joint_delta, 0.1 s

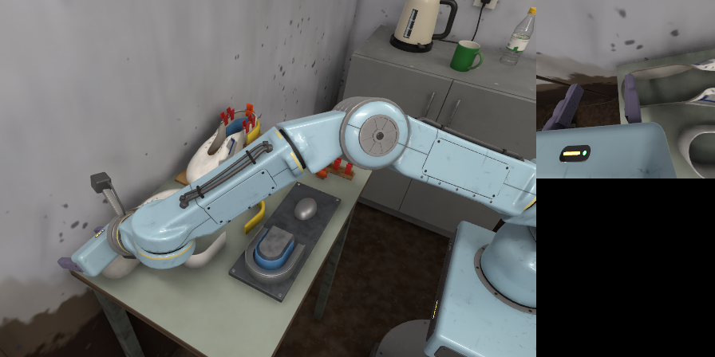R joints -22 65 32 60 -117 53 -96, 766 400 114, 85 2 -53, 2 -100 0, 65. Torso joints 456. Camera 322 631 638, 33 -66 -67, -87 -49 5

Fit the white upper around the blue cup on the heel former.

R495513496488497497504460
